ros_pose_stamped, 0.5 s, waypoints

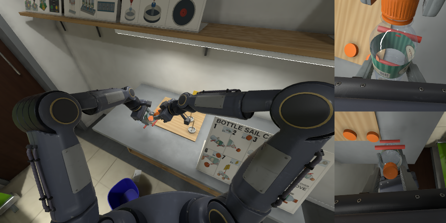R 501 -18 195, 45 55 -71, -83 55 -10, 39. L 551 40 111, 8 -39 -92, -88 40 -25, 57. Base. Camera 53 -10 676, 69 -9 -72, -12 -99 0
right_pose: {position: {x: 0.5013, y: -0.0177, z: 0.1952}, orientation: {x: -0.453, y: 0.805, z: 0.140, w: 0.357}}
right_gripper: {position: 0.0390}
left_pose: {position: {x: 0.5510, y: 0.0400, z: 0.1110}, orientation: {x: 0.511, y: -0.834, z: 0.194, w: 0.068}}
left_gripper: {position: 0.0571}
base: {forward: 0.0000, left: 0.0000, turn_left: 0.000}

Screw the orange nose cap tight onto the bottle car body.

right_pose: {position: {x: 0.4970, y: -0.0224, z: 0.2003}, orientation: {x: -0.455, y: 0.803, z: 0.140, w: 0.357}}
right_gripper: {position: 0.0631}
left_pose: {position: {x: 0.5514, y: 0.0400, z: 0.1113}, orientation: {x: 0.510, y: -0.835, z: 0.192, w: 0.068}}
left_gripper: {position: 0.0476}
base: {forward: 0.0001, left: 0.0000, turn_left: 0.000}
